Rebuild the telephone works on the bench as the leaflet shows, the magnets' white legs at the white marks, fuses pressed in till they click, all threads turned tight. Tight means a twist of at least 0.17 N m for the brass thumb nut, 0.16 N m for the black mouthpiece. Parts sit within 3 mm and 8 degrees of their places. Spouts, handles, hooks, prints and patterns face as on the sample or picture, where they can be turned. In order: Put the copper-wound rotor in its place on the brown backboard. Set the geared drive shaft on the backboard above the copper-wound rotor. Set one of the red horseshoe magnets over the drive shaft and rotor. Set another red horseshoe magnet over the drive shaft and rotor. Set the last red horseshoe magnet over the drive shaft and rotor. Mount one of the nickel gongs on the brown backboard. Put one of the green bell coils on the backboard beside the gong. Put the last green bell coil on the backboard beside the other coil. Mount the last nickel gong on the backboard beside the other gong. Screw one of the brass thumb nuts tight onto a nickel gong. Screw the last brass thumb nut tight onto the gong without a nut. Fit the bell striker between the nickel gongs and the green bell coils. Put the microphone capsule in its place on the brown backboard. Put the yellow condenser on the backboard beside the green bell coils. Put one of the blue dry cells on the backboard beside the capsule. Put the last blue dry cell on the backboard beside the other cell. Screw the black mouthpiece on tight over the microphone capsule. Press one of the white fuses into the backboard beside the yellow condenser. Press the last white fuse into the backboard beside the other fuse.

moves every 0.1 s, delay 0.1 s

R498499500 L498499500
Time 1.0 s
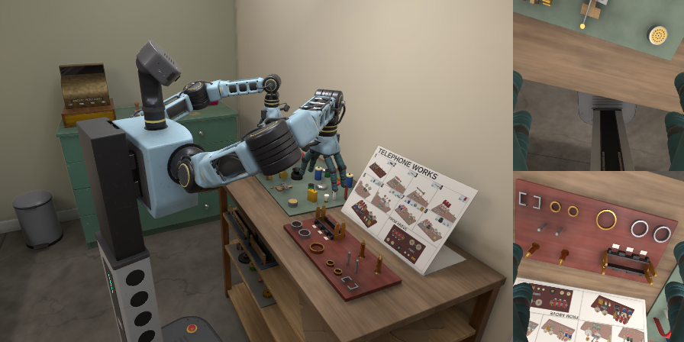C524 R548607483500600500441500581112t519434631i519566631m481566631r481434631e508559417 L515613591500600500559500419112t519566631i519434631m481434631r481566631e439571599

R496499496 L496499499500496500500
R494499489 L492498498500490500500
R489498477 L485496495500480500500
R485497465 L479493492500471500500
R484497463e491538473 L478493492500470500500
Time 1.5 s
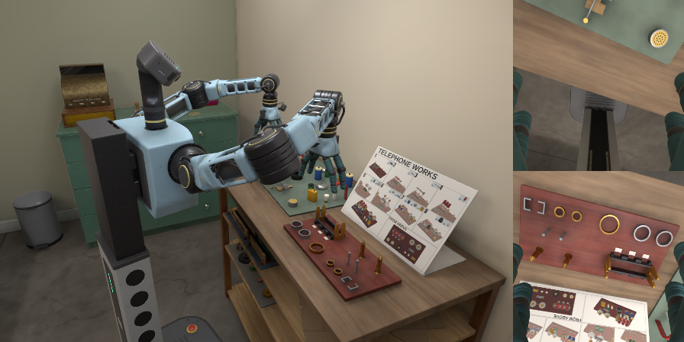C524 R546607477500600500441500581112t519434631i519566631m481566631r481434631e507563414 L512613590500600500571500429112t519566631i519434631m481434631r481566631e438570600

R486498469e494534481 L482495493500476500500
R489499477e498531488 L487497496500482500500
R490499480e501533492 L490497497499485500500
R491499482e498523493 L490497498499486500500
R490499481e483497489 L489497496500485500500
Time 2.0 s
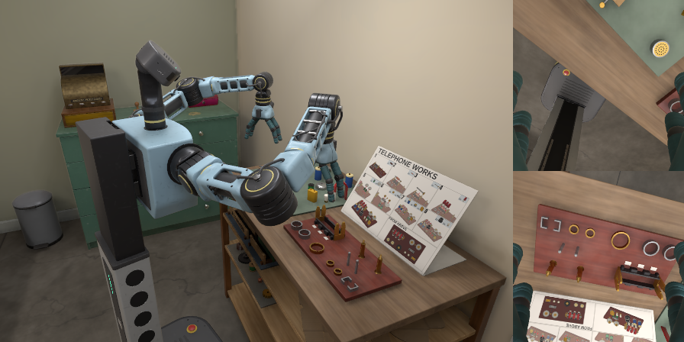C524 R542606465500600501441499581112t519434631i519566631m481566631r481434631e505580405 L506611587500600500590500457112t519566631i519434631m481434631r481566631e432568604

R486498470e457466482 L484495494500478500500
R480497457e440461479 L478493492500469500500
R478496450e436470481 L473491490500463500500
R478497452 L472492489500460500500
R483498461500500501500 L473492489499459500500
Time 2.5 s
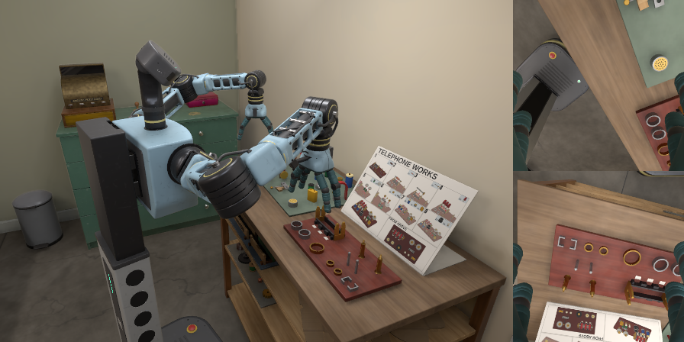C524 R536605449501600500441500581112t519434631i519566631m481566631r481434631e486571397 L498608584501600501600499497112t519566631i519434631m481434631r481566631e427565606

R488498472 L474492490499458501500
R493498484 L473492490499459501500
L473492490500459501500e481487502
L472492490500459500500e480486502
L472492490500458500500e480487501
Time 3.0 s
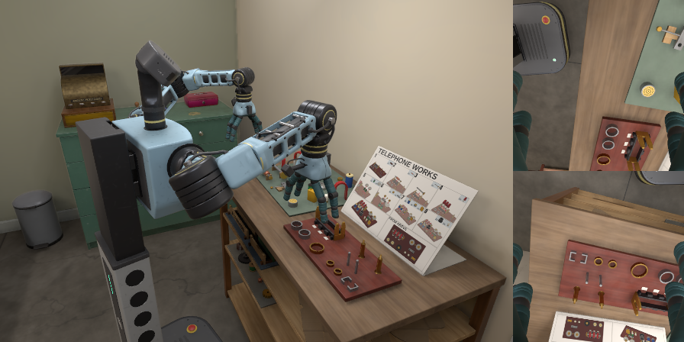C524 R533605439500600500441500581112t519434631i519566631m481566631r481434631e474570394 L487605578501600501582499557112t519566631i519434631m481434631r481566631e418561609

L472492489499458500500e481488501
L472492489499459501500
L472491489499459501500
L472492490499459501500
L473491490499459500500
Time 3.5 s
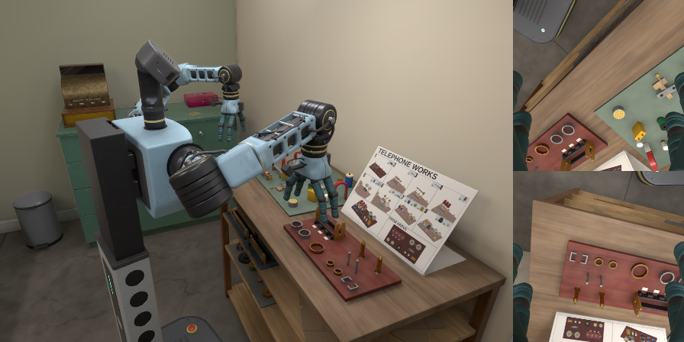C524 R533605439500600500441500581112t519434631i519566631m481566631r481434631e474569394 L475601573501600500532499595112t519566631i519434631m481434631r481566631e409555609

L473491489500459500500
L473491489500460500500
L474492490500461501500e480489495
L478494492499467501500e482491495
L483495494499475500500
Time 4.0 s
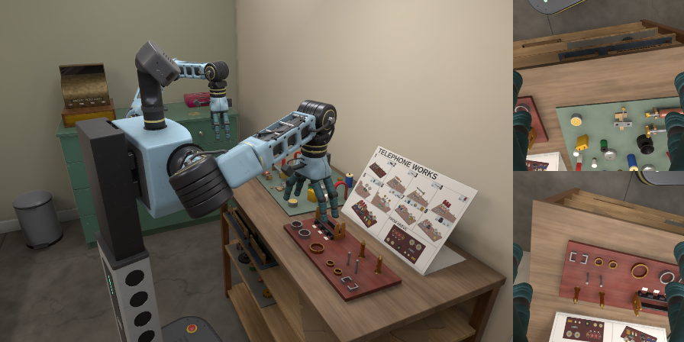C524 R533605439500600500441500581112t519434631i519566631m481566631r481434631e474569394 L464598568501600501471499596112t519566631i519434631m481434631r481566631e400551608

L490497496499485500500
L495498499
hold
hold
L498500500
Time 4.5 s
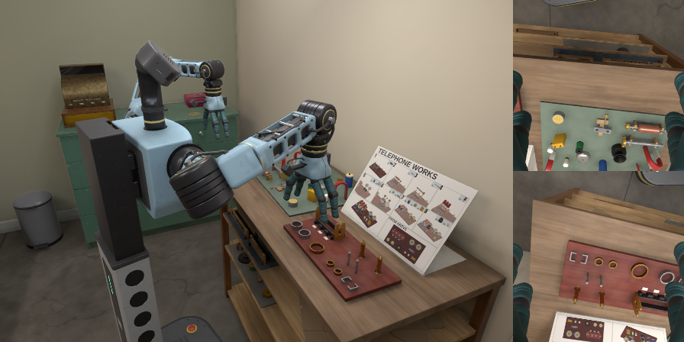C524 R533605439500600500441500581112t519434631i519566631m481566631r481434631e474570394 L461597567500600500455500589112t519566631i519434631m481434631r481566631e396549606

hold
R497499500
hold
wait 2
R498499500
B500501496
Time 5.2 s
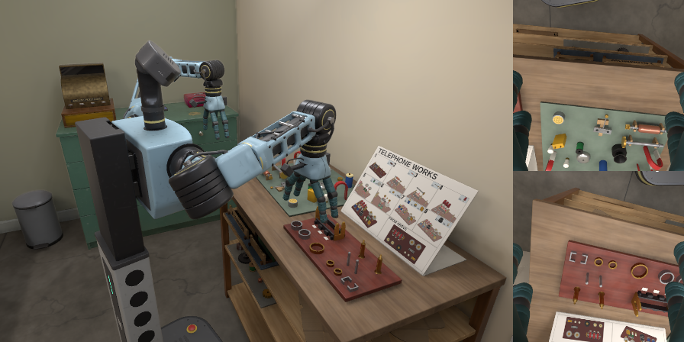C524 R532605439500600500441500581112t519434631i519566631m481566631r481434631e474570394 L461597567500600500455500589112t519566631i519434631m481434631r481566631e396549606

B500504489
B501507479
B502511469
B502514459
B502517450
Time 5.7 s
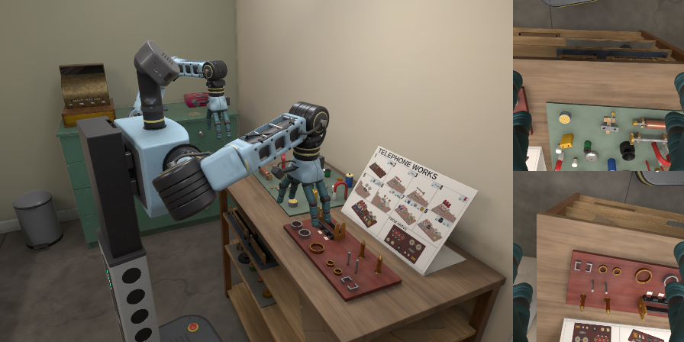C524 R526604434500600500447500585112t519434631i519566631m481566631r481434631e467569393 L464597566500600500461500592112t519566631i519434631m481434631r481566631e401549610

B503519443
B503522436
B504524430
B504525425
B505526421
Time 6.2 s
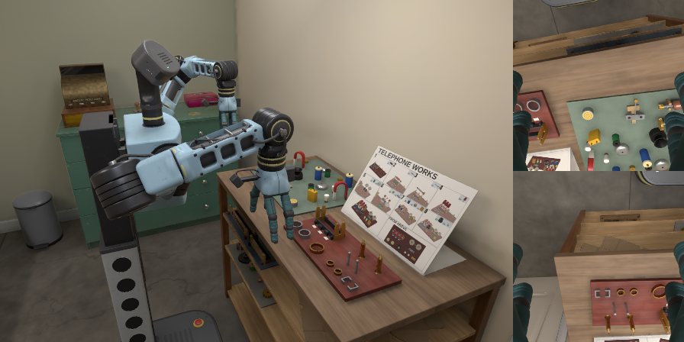C524 R505604420500600500467500595112t519434631i519566631m481566631r481434631e439570394 L475597563500600500483500599112t519566631i519434631m481434631r481566631e421549619

B505527418
B505528417
B505528417
B505528417
B505527419
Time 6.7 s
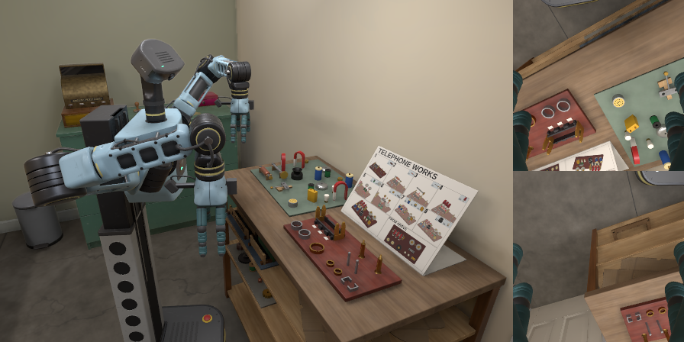C524 R473604410500600500497500600112t519434631i519566631m481566631r481434631e403570404 L487597555500600500513500599112t519566631i519434631m481434631r481566631e452549625

B504526423
B504524428
B503523433
B503521439
B503518447
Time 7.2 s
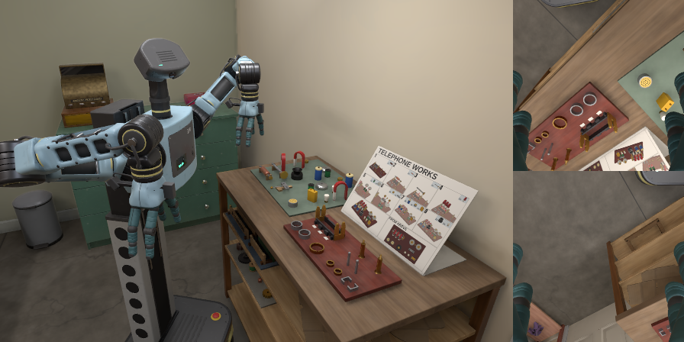C524 R443604409500600500524500597112t519434631i519566631m481566631r481434631e373570423 L495597546500600500539500592112t519566631i519434631m481434631r481566631e481549622

B503515455
B502512464
B501509474
B500505484
hold
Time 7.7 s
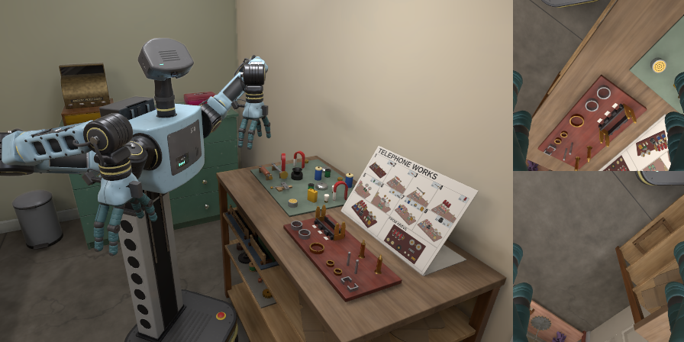C524 R429604412500600500537500593112t519434631i519566631m481566631r481434631e359570437 L498597540500600500551500586112t519566631i519434631m481434631r481566631e497549617

hold
hold
hold
hold
hold
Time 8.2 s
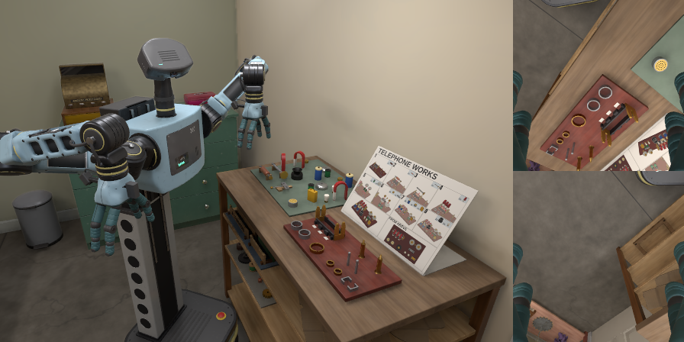C524 R428605412500600500537500593112t519434631i519566631m481566631r481434631e358570438 L498597540500600500552500585112t519566631i519434631m481434631r481566631e498549616

hold
hold
hold
L501504508500501500500t500488500i500512500m500512500r500488500
L503508516500503500500
L506516530500505500500t500489500i500511500m500511500r500489500
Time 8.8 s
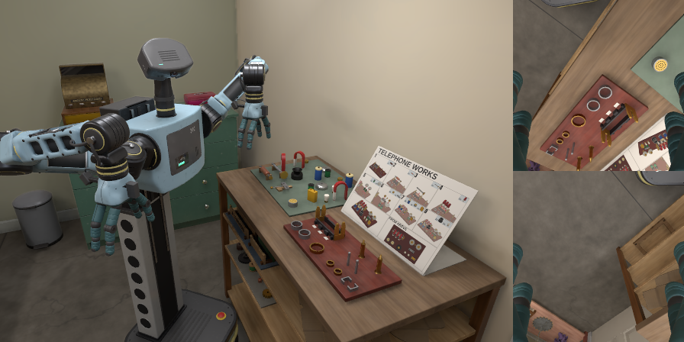C524 R428604412500600500537500593112t519434631i519566631m481566631r481434631e358570438 L498597540500600500552500585112t519564631i519436631m481436631r481564631e498549617

L509522540500507500500t500489499i500510499m500510499r500490499
L511528549500509500500t500489500i500511500m500511500r500489500
L512531552500510500500t500489500i500511500m500511500r500489500
L512533554501510500500t500488500i500512500m500512500r500488500
L512533554501510500500t500488500i500511500m500511500r500489500
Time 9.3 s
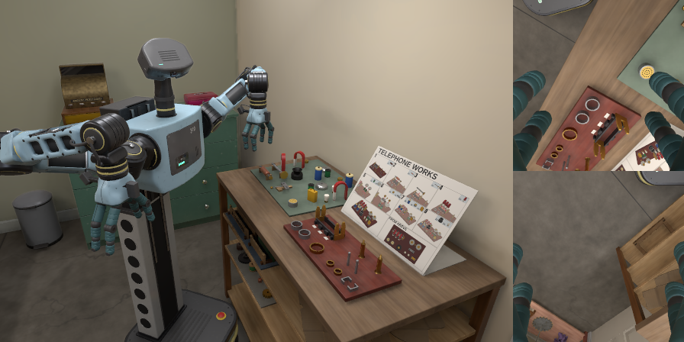C524 R428604412500600500537500593112t519434631i519566631m481566631r481434631e358570438 L502607557500600499561501579076t519545631i519453631m481453631r481547631e496563633

L512533554501510499500t500488500i500511500m500511500r500489500
L512532554501510499500t500494500i500512500m500512500r500488500
L512532554501509499500t500495500i500505500m500505500r500494500
L512532554501509500500t500496500i500505500m500505500r500495500
L512533554501510500500t500496499i500504499m500504499r500496499
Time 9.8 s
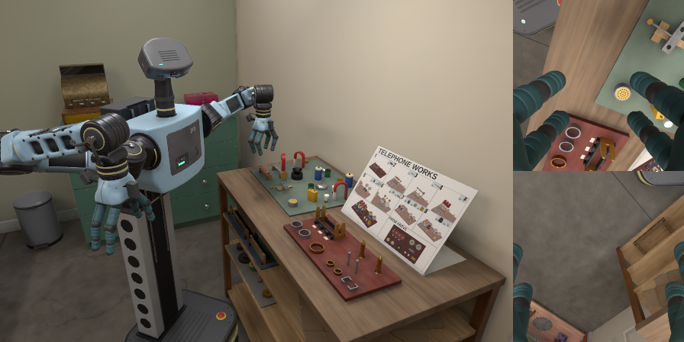C524 R428604412500600500537500593112t519434631i519566631m481566631r481434631e358570438 L507622581500600498572501569047t519531631i519468631m481468631r481532631e483588651

L511533554502510500500t500489497i500517496m500517496r500483496
L510533554502510499500t500496499i500506499m500506499r500494499e449529512
L509533555502510499500t500502501i500499501m500499501r500501501e446512511
L508533556502510499500i500494502m500494502e448498509
L506533557502510499500t500504501i500495501m500495501r500505501e450490507
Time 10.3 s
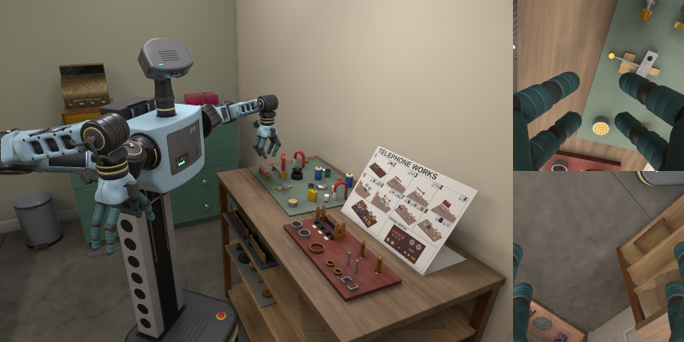C524 R428604413500600500537500593112t519434631i519566631m481566631r481434631e358569438 L511637604499600498582501557031t519524630i519477630m481477630r481523630e461605657

L504532556502510499500
L502532556501510499500
L497532556501510499500
L493532555501509499500
L490531551501509499500e469501495
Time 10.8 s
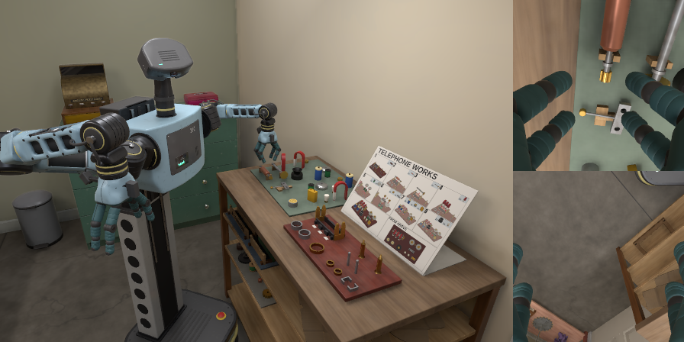C524 R427604413500600500537500593112t519434631i519566631m481566631r481434631e358570438 L512651628500600499590501544040t519528631i519472631m481472631r481528631e442603658

L490530545501508499500e475502495
L492527533e485502496
L496522520501503500500e492502498
L498514509
hold
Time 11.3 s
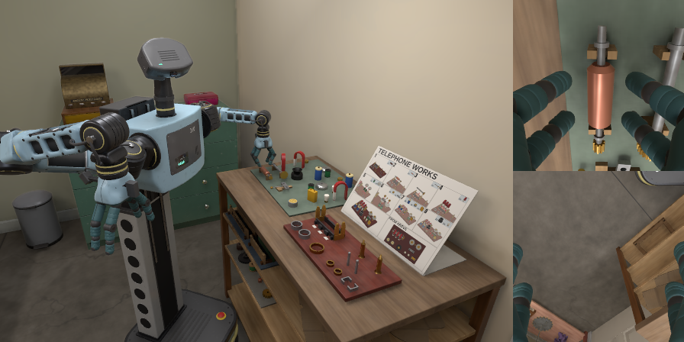C524 R427604413500600500537500593112t519434631i519566631m481566631r481434631e358569438 L508664646500600499594500535040t519528631i519472631m481472631r481528631e432603656

hold
hold
L502502494
L505505489
L507510483
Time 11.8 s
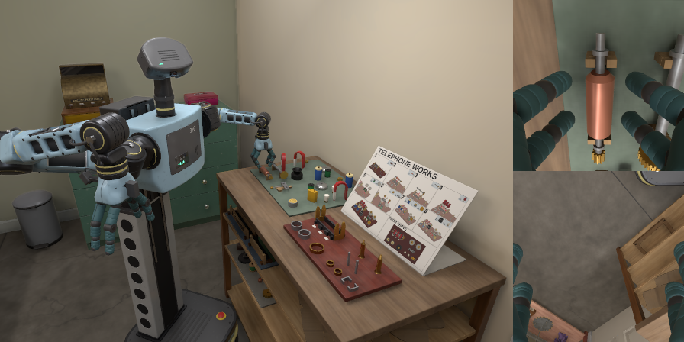C524 R427604413500600500537500593112t519434631i519566631m481566631r481434631e358569438 L508666646500600500594500534040t519528631i519472631m481472631r481528631e432604656

L507514482
L504516487
L502516493
L500511498e502503500
Le500502500
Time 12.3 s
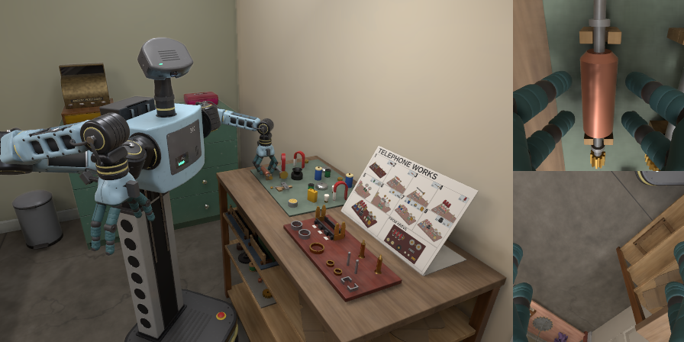C524 R427604413500600500537500593112t519434631i519566631m481566631r481434631e358569438 L510672640500600500594500534040t519528631i519472631m481472631r481528631e437603657

hold
L500499500501501500500t500494500i500506500m500506500r500494500
Lt500488500i500512500m500512500r500488500
Lt500488500i500512500m500512500r500488500
Lt500498499i500504499m500504499r500496499
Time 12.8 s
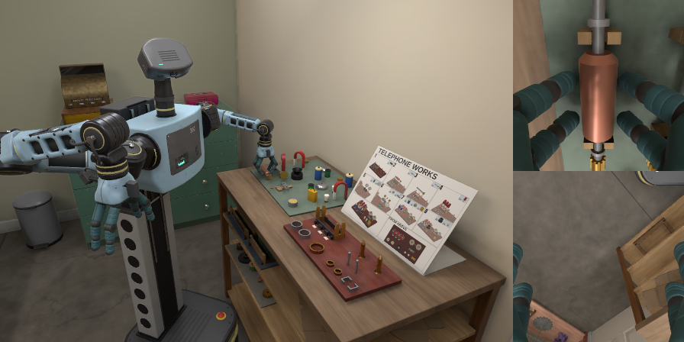C524 R427604413500600500537500593112t519434631i519566631m481566631r481434631e358570438 L510673640500600501594500533027t519521631i519478631m481478631r481521631e437604657

Lt500494497i500511496m500510496r500490496
Lt500489495i500519492m500519492r500482492
Lt500485495i500522491m500522491r500478491
hold
Lt500487495
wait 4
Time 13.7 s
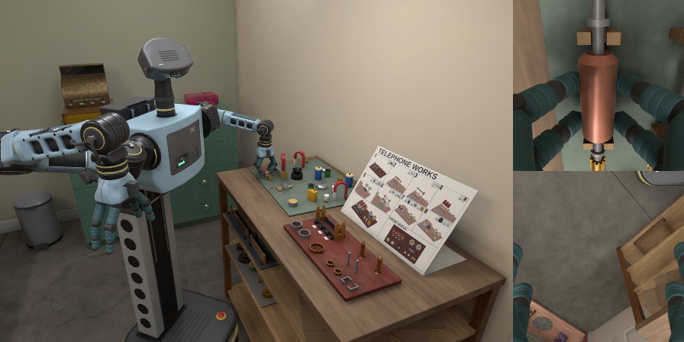C524 R427604413500600500537500593112t519434631i519566631m481566631r481434631e358570438 L510673640500600501594500533022t519519630i519481631m481481630r481519630e437604657

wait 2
L500490500
L501480497
L506472486e506501501
L511469472e518502502
L518474456
L522483446
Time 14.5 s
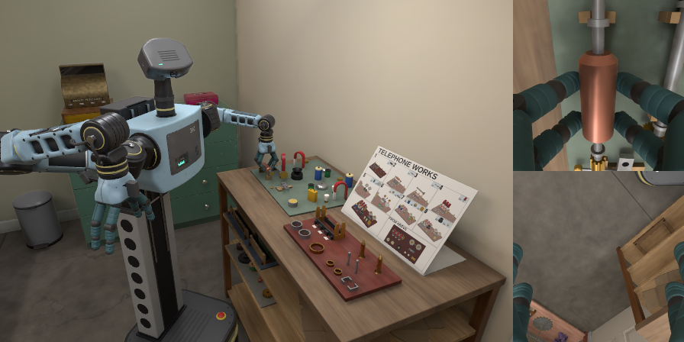C524 R427604413500600500537500593112t519434631i519566631m481566631r481434631e358570438 L512665636500600501594500533022t519519630i519481631m481481630r481519630e439604658

L524490441
L524492439
L524493439499499500500
L524493439
L524493439
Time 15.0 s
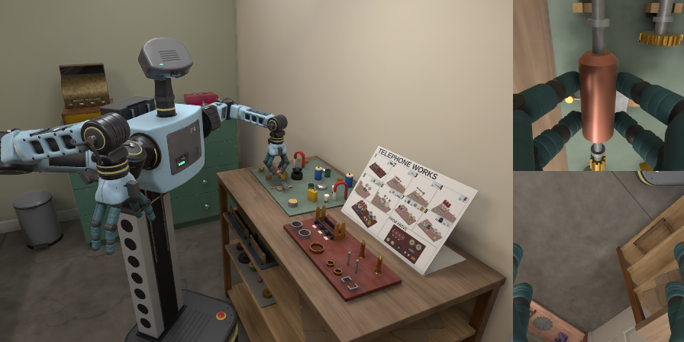C524 R428604413500600500537500593112t519434631i519566631m481566631r481434631e358569438 L523660612500600501594500534022t519519630i519481631m481481630r481519630e464599658

L524493439
L525493438
L524492438e556478459
L524492439499499499500
L524492440
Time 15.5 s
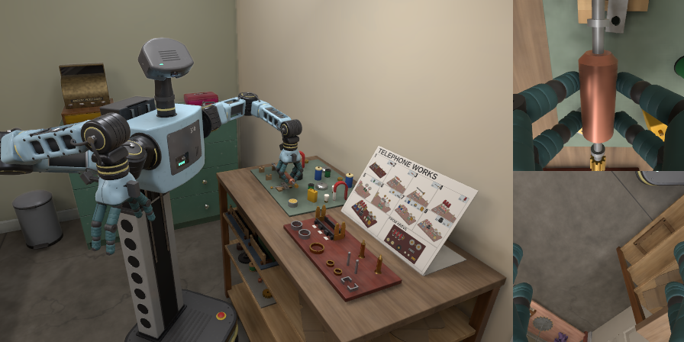C524 R428604413500600500537500593112t519434631i519566631m481566631r481434631e358569438 L535657585499600501594501534022t519519630i519481631m481481631r481519630e492590646

L524493440
L525493439
L525492439
L525492439e526492440
L524492439499499499500
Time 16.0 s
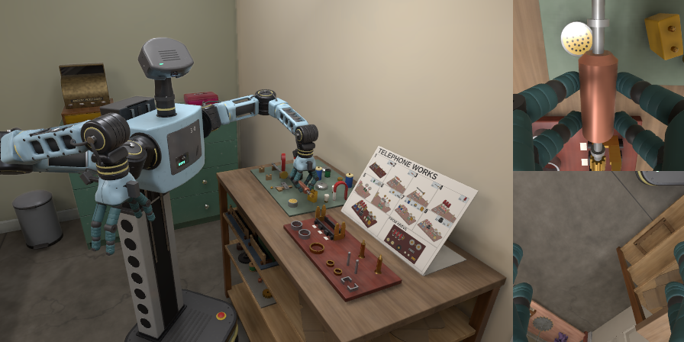C524 R428604412500600500537500593112t519434631i519566631m481566631r481434631e358569438 L547654558499600501594500535022t519519630i519481631m481481630r481519630e511584623

L525492439
L524493440
L524495441
L523501445
L520507451
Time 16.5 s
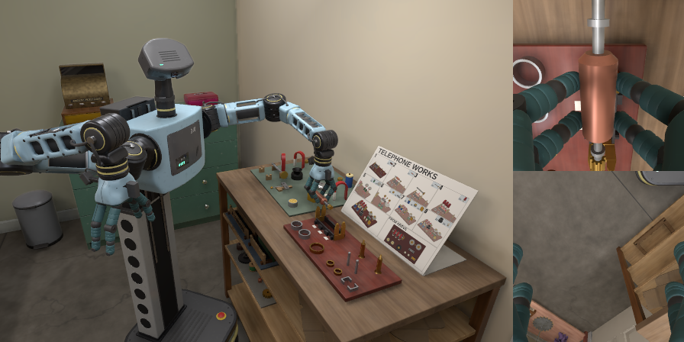C524 R428604412500600500537500593112t519434631i519566631m481566631r481434631e358570438 L559652532499600501593501536022t519519630i519481631m481481630r481519630e519584595

L514514467
L508516482
L504512495
hold
L501501502
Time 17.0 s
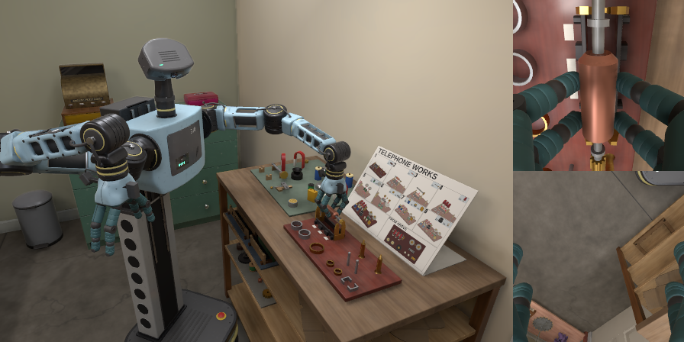C524 R428605412500600500537500593112t519434631i519566631m481566631r481434631e358570438 L565657517499600501593500536022t519519630i519481631m481481631r481519630e518590576

hold
hold
hold
hold
L499498503
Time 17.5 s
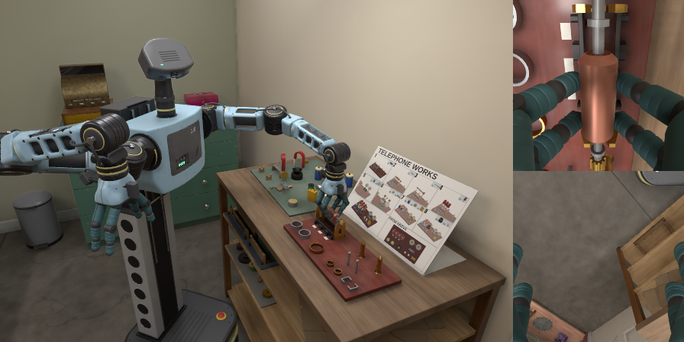C524 R428604412500600500537500593112t519434631i519566631m481566631r481434631e358570438 L565658517500600501593500536022t519519630i519481631m481481630r481519630e518590576

L499498504t500488496i500522491m500522491
hold
L499499502
hold
hold
L499501501502500501500
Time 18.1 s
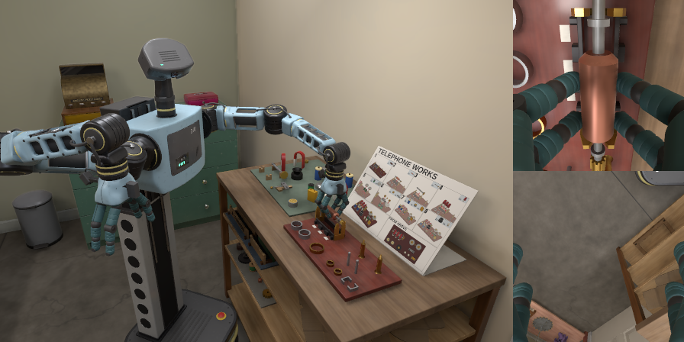C524 R428604412500600500537500593112t519434631i519566631m481566631r481434631e358570438 L565658518500600501593500536022t519519630i519481631m481481630r481519630e518590577

L499503502505499502500
L500505501506499502500
L500506501505500501500
L499506501503500501500
L499505501502500500500
